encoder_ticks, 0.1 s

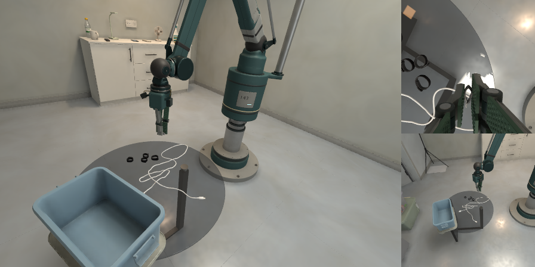R joints 41 48 158 0 90 -121, 591 -493 104, 0 0 -100, -98 18 0, 10. Torso joints 68. Camera 1387 -290 582, -86 0 -51, -6 99 10
2518,2593,3843,2049,3072,669,10,68

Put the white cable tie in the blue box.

2513,2588,3828,2049,3072,674,0,68
